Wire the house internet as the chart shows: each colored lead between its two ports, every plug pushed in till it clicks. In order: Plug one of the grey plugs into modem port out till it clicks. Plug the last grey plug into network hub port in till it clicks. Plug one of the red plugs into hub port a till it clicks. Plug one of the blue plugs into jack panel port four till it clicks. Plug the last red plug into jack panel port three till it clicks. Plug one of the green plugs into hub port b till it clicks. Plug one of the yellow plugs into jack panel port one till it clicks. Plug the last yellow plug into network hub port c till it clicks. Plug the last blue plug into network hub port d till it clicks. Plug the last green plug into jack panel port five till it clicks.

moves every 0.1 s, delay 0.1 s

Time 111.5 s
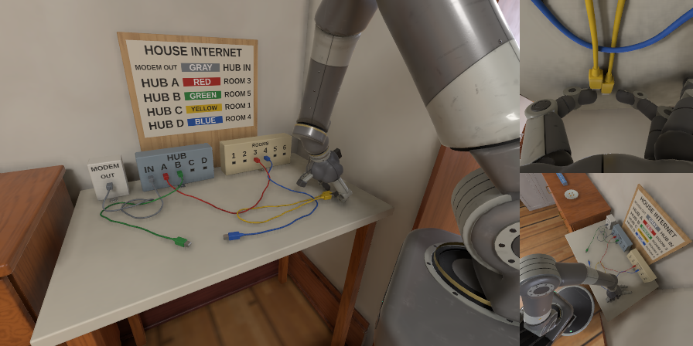C525 R564598428541586530453492588027t500474657i530624657m500524660r470624657e540462345

Rt500509496i500494505m500484491r500493506
Rt500515493i500493506m500476485r500493506
Rt500516493i500492506m500478487r500492506
Rt500515493m500481490r500492506
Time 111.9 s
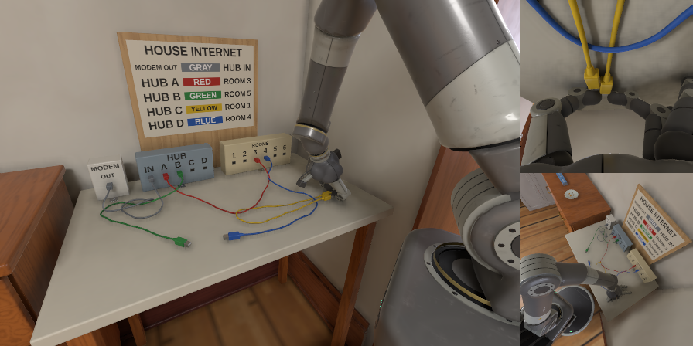C525 R564599428540586531453491588007t500481655i530622659m500511655r470618662e539462345

Rt500516492i500492506m500479489r500492506
Ri500492506r500492505
Rt500513493m500483490r500492505
Rt500510495i500492506m500487493r500492505
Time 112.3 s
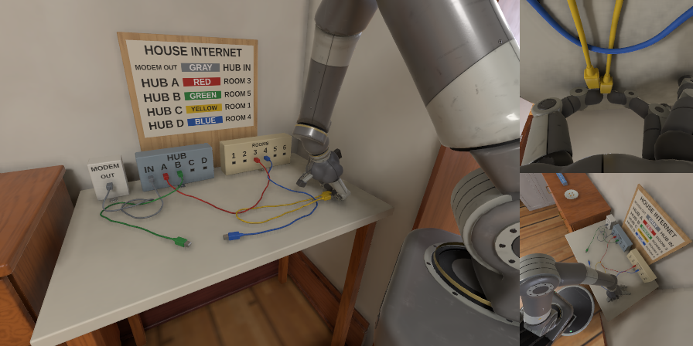C525 R563599428540586531453490588006t500483657i530619661m500511657r470610669e540462345

Rt500507497m500491496r500492505
Rt500505498m500494498r500493504
Rt500503499i500492506m500497499r500496502
R500501502499499499500t500502499m500499500
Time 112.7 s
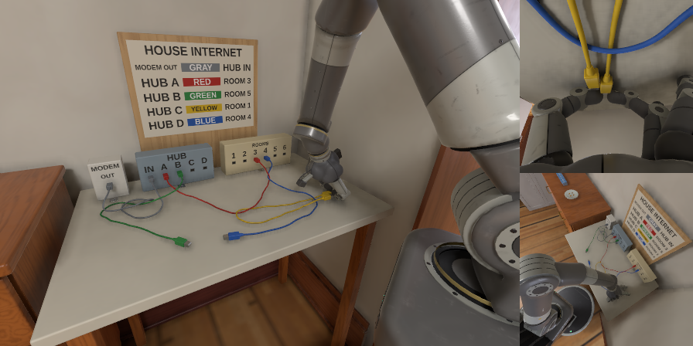C525 R563598428540586531453490588006t500482657i530618662m500511657r470599675e540462345

R498499505499497499500m500500501
R495499509498494499500t500501499i500492506r500501499
R492500514498491499500t500503500i500492505m500498500r500503498
R489501518499488498500t500502500i500492505m500498500r500505497
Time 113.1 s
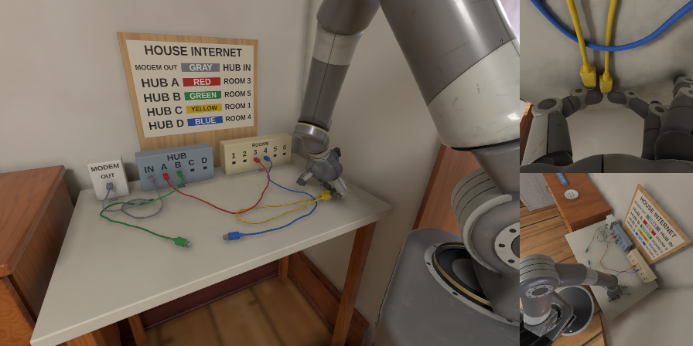C525 R562598430538586533450489586006t500482657i530614666m500512658r470598675e541462345

R488502519499487498500i500494504m500499499r500507496
R489503517498488498500t500501500i500499501m500499500r500508495
R491503514498490498500i500502499r500509495
R494503510498493498500i500503498m500499500r500509495
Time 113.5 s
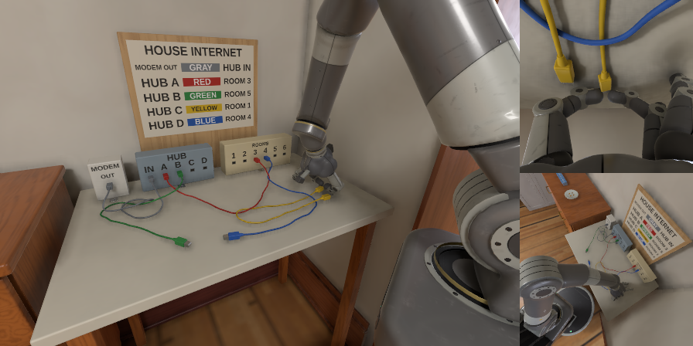C525 R558597438532586539436489576006t500483657i530611668m500512659r470605671e541462347

R495503506499496498500i500504497m500501500r500507495
R497502503499498498500i500504497r500505496
Ri500504497r500506495
Ri500503498r500509493
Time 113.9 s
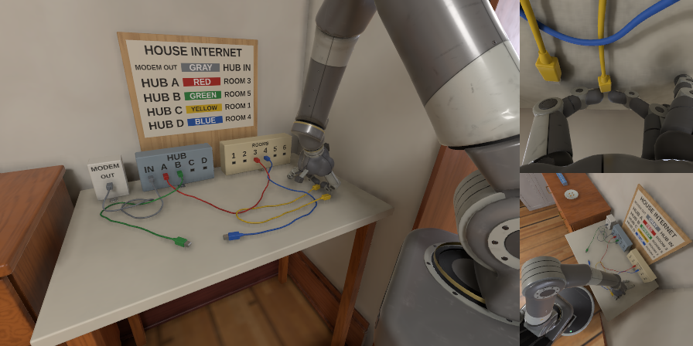C525 R556598441530586541431490572006t500483658i530616664m500513659r470613667e541463349

Ri500502498
Rr500504497
Ri500499500r500498502
Rt500499500i500499501m500501500r500495504
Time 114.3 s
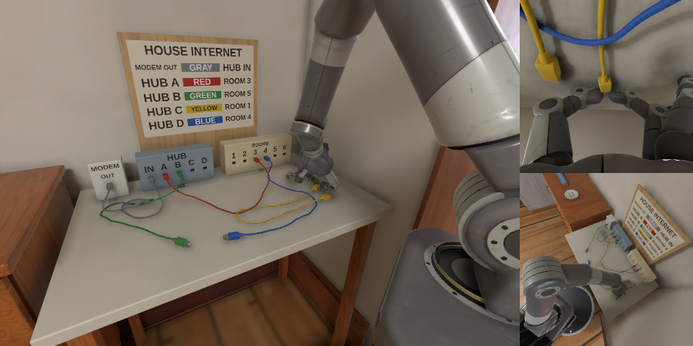C525 R556598441530586541431491571007t500483657i530619661m500513659r470621661e541463349

Rt500497500i500498502m500502500
Rt500496500m500504500
Rt500495500i500499501m500505500
Rt500491500i500503498m500510500r500506495
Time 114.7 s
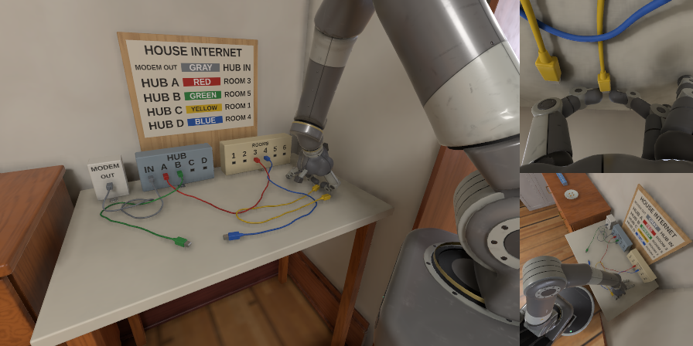C525 R556598441530586541431491571011t500481658i530619662m500515659r470614666e541463349

Ri500505496m500509501r500506495
Ri500505496r500505496
Rr500505496
Rr500505496
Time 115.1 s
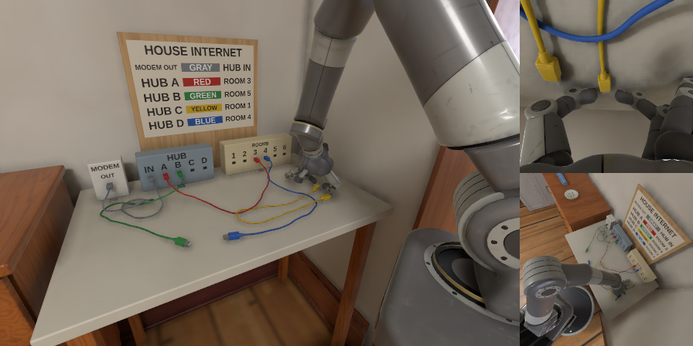C525 R556598441531586540431491571029t500473657i530624658m500525660r470616665e541463349

Rr500505496
Rr500505495
Rr500505496
Rr500505496
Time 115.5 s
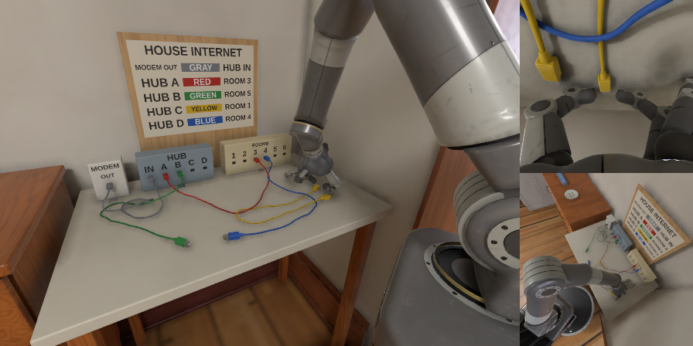C525 R556598441531586540431491571030t500472657i530625657m500525660r470620661e541463349

R497500497
R494500494r500503497
R490500491r500501499
R488500490
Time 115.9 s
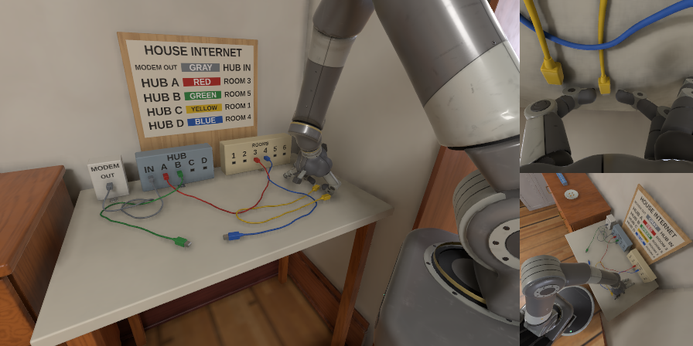C525 R554598439531586540431491571030t500472657i530625657m500525660r470625657e540463348

R489500491
R492501493
R496502496
R498504499
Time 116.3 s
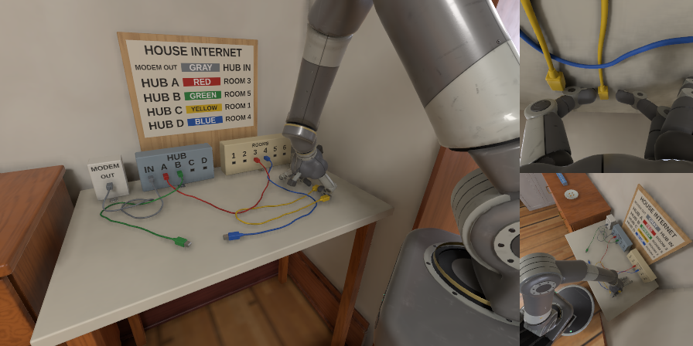C525 R550598436531586541431491571030t500472657i530625657m500525660r470625657e539463345

Rt500500501
hold
R499503500
Rt500499502
Rt500503502m500496500
Rt500511501m500488500
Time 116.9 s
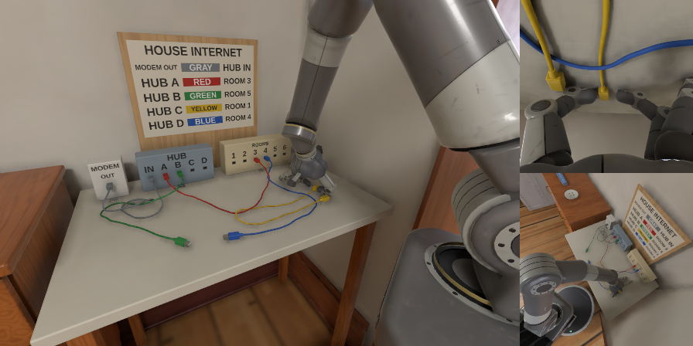C525 R550598435531586540430492571030t500473657i530625657m500525660r470625657e539463345

hold
Rt500499500m500498499
Rt500504498i500497502m500490494r500495504
Rt500510494i500494505m500480487r500493506
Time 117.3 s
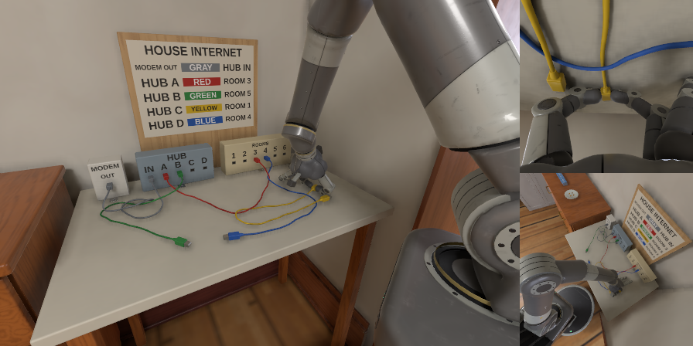C525 R550598435531586540431492571014t500480657i530625657m500517660r470625657e539463345

Rt500515492i500493506m500475484r500493506
Ri500492506m500477485r500492506
Rt500517492m500475485r500492506
Ri500492506r500492506
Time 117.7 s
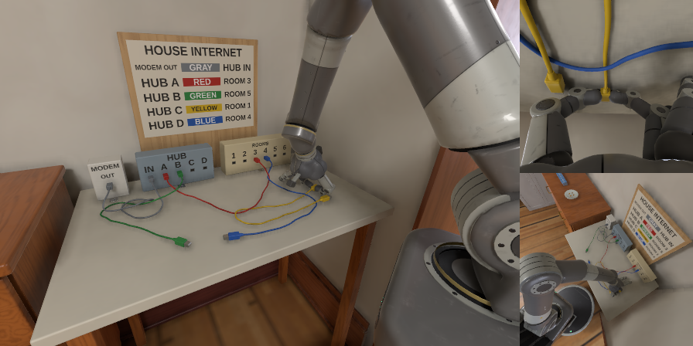C525 R549599436530586541431491571010t500481655i530622659m500514658r470617663e538463345

Ri500492506m500474484r500492505
Rt500515492m500475484r500492505
R501499500t500514493i500492506m500476485r500492505
R501494500t500513493m500477486r500492504
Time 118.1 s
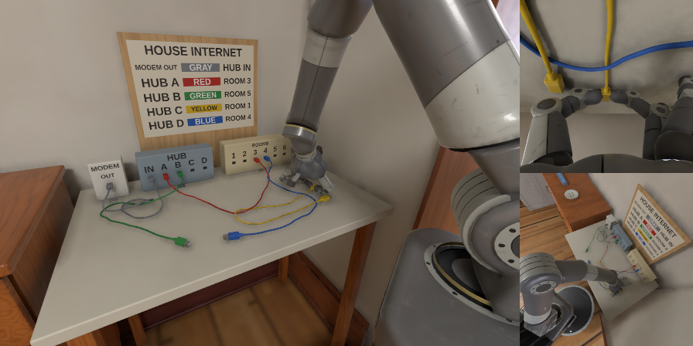C525 R549599436530586541431490571010t500482656i530620661m500515659r470607670e538463345

R501489500t500512494i500492506m500478487
R500486500i500492505m500479488r500496502
R498482500500497500500t500509496i500492505m500483491r500495502
R494479501500493500500t500506497i500492505m500489494r500493503
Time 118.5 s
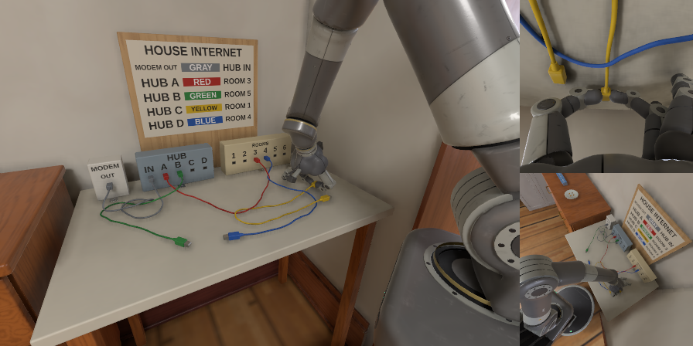C525 R549593436530586541430491571010t500482656i530609668m500515659r470598675e543459342

R485476503500487500500t500505498i500492505m500490495r500495502
R474475506500482500500i500492504
R466478508501478501500i500491504r500501500
R460482509501475501500t500507497m500487493
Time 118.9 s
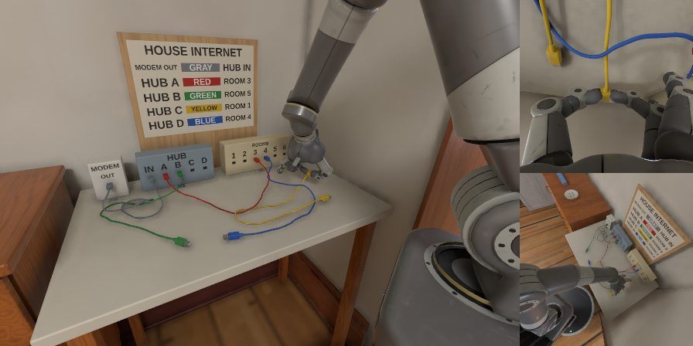C525 R541583437520586547416490553011t500481657i530599674m500515660r470593677e552455338

R457487510500474501500t500508496m500485492r500501499
R457491509500475501500t500510495m500483490
R457496509501474502500t500511494m500481489
R455499508500474502500t500512493m500479487
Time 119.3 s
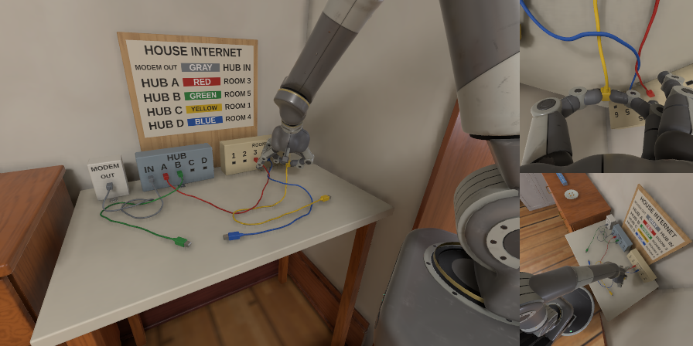C525 R521578441499586551402489517010t500481657i530595676m500515660r470594676e556454340

R456502508500475502500
R457504508500475502500t500512494m500480488e507506524
R458508507500475502500e505510529
R457512508499475502500e505514534
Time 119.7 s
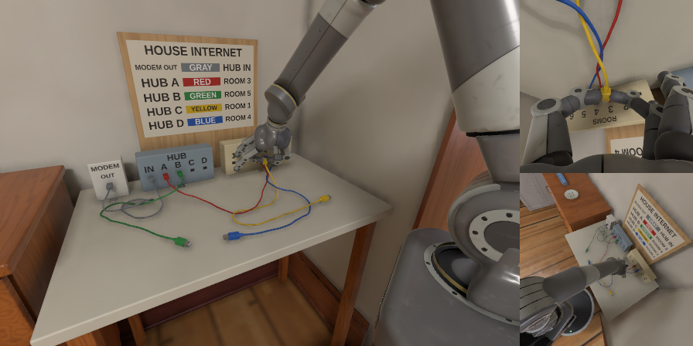C525 R504578444481586548402488483010t500482657i530595676m500515659r470594676e558456347

R463515510499479502500e507516537
R470515510499483502500e509517537
R480514510500488502500e507516531
R487514509500493502500t500511494m500481489e504514523
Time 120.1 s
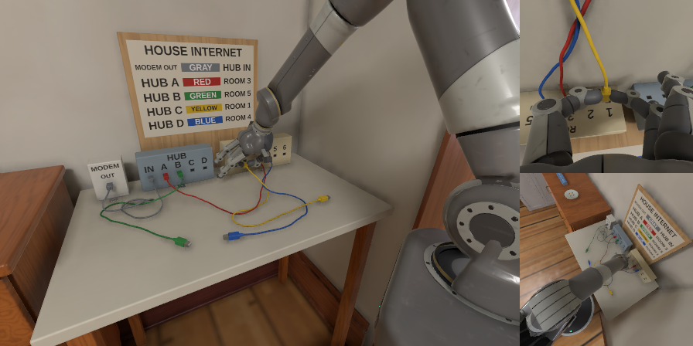C525 R485584448465586538414486451010t500482657i530595676m500515659r470594676e560464365

R494509505t500510495m500483490
Rt500507497i500498501m500488494r500498501
Rt500504498m500492496
Ri500499501r500499501
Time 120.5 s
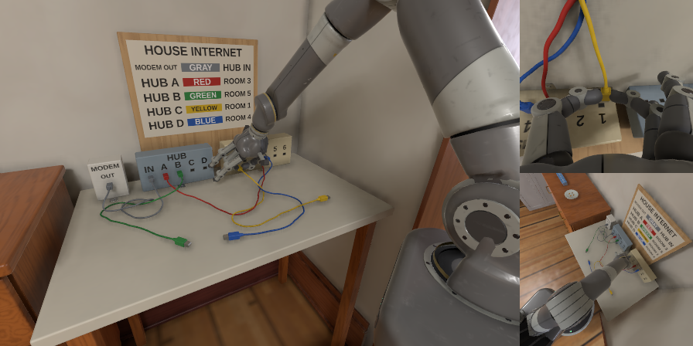C525 R483587450462585536416485447010t500482657i530594676m500515660r470594676e560466368

R500501500r500501500
Ri500501500m500491495
hold
Rt500505498i500503498r500503499
Ri500517491r500517491
Ri500517490r500517490
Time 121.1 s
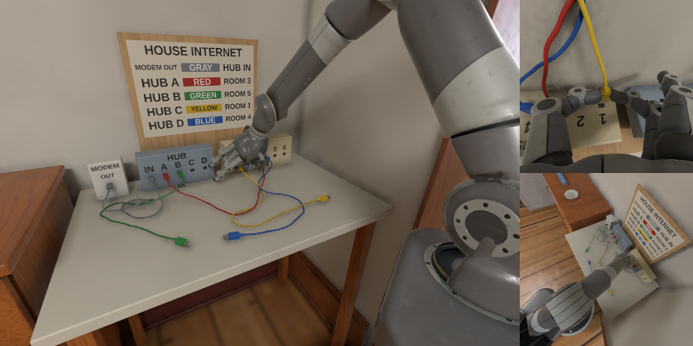C525 R483588450462585536416485448011t500481657i530596676m500515660r470596676e560466368

Ri500517490r500517489
Ri500516488r500516488
Ri500514489r500513490
Ri500510492r500509493
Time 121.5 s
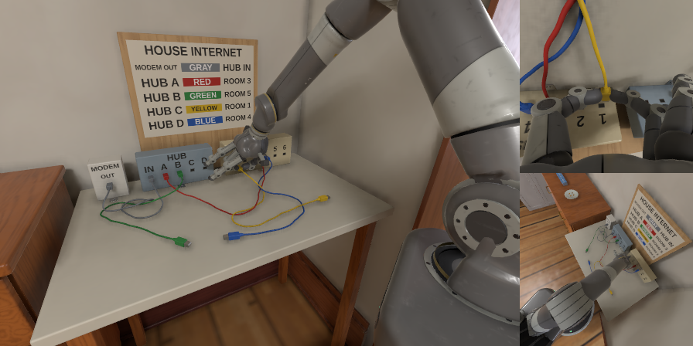C525 R483588450462585536416485448011t500481657i530619662m500515660r470619662e560466368

Rr500506495
hold
hold
R498500505501501497500
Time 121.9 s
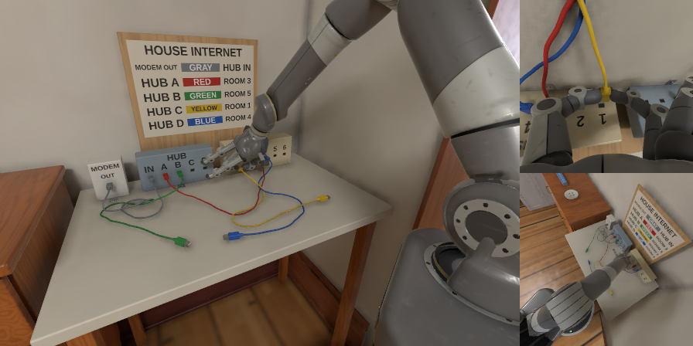C525 R483588450462585536416485448011t500481657i530625657m500515660r470626656e560466368

R496500510502503494500
R494500512502505493500
R495499512502505493500
R496498510
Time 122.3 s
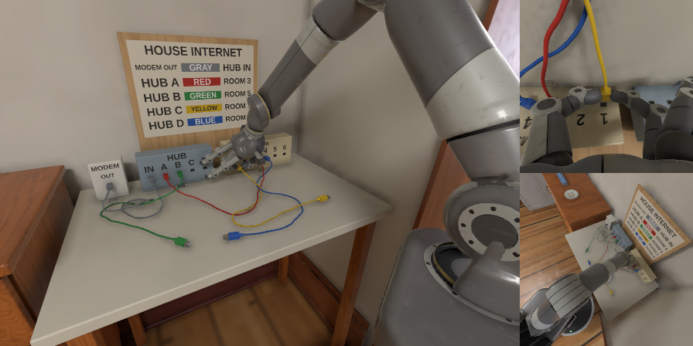C525 R482588454470587539413492451011t500481657i530625657m500515660r470626655e552468366

R497499507501501498500
R498499507
R496500506
R496500507
